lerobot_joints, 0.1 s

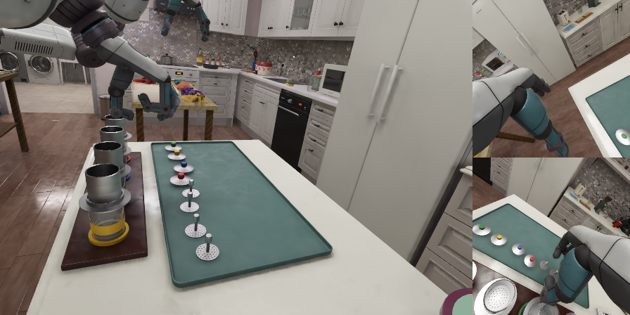R joints 137 63 -104 129 64 -74 73, 648 -221 186, 0 0 -100, 100 -4 0, 28, tips 25 25 134, 25 92 136, 8 55 93. L joints 106 31 -38 94 49 -109 37, 819 189 384, 0 0 -100, -100 0 0, 119, tips 22 14 152, 30 -130 154, 6 -130 154. Torso joints 431. Camera 607 -798 353, 39 83 -39, 92 -38 11
{"right_j1.pos": 137.1, "right_j2.pos": 62.9, "right_j3.pos": -104.1, "right_j4.pos": 128.9, "right_j5.pos": 63.7, "right_j6.pos": -74.0, "right_j7.pos": 72.8, "right_grip.pos": 24, "right_thumb_x.pos": 24.6, "right_thumb_y.pos": 24.7, "right_thumb_z.pos": 133.6, "right_index_x.pos": 24.6, "right_index_y.pos": 91.9, "right_index_z.pos": 135.9, "right_middle_x.pos": 8.4, "right_middle_y.pos": 54.6, "right_middle_z.pos": 92.6, "left_j1.pos": 105.9, "left_j2.pos": 31.4, "left_j3.pos": -37.9, "left_j4.pos": 94.4, "left_j5.pos": 49.0, "left_j6.pos": -109.0, "left_j7.pos": 36.5, "left_grip.pos": 100, "left_thumb_x.pos": 21.5, "left_thumb_y.pos": 13.6, "left_thumb_z.pos": 151.9, "left_index_x.pos": 29.9, "left_index_y.pos": -129.6, "left_index_z.pos": 153.6, "left_middle_x.pos": 5.8, "left_middle_y.pos": -130.1, "left_middle_z.pos": 154.5, "t1.pos": 430.7}

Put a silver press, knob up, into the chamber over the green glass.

{"right_j1.pos": 135.8, "right_j2.pos": 64.0, "right_j3.pos": -104.2, "right_j4.pos": 126.6, "right_j5.pos": 62.5, "right_j6.pos": -72.1, "right_j7.pos": 70.7, "right_grip.pos": 13, "right_thumb_x.pos": 23.6, "right_thumb_y.pos": 34.7, "right_thumb_z.pos": 132.6, "right_index_x.pos": 25.6, "right_index_y.pos": 81.9, "right_index_z.pos": 134.9, "right_middle_x.pos": 8.5, "right_middle_y.pos": 54.6, "right_middle_z.pos": 92.5, "left_j1.pos": 106.0, "left_j2.pos": 31.4, "left_j3.pos": -37.9, "left_j4.pos": 94.4, "left_j5.pos": 49.0, "left_j6.pos": -109.0, "left_j7.pos": 36.5, "left_grip.pos": 100, "left_thumb_x.pos": 21.5, "left_thumb_y.pos": 13.6, "left_thumb_z.pos": 151.9, "left_index_x.pos": 29.9, "left_index_y.pos": -129.6, "left_index_z.pos": 153.6, "left_middle_x.pos": 5.8, "left_middle_y.pos": -130.1, "left_middle_z.pos": 154.5, "t1.pos": 430.7}
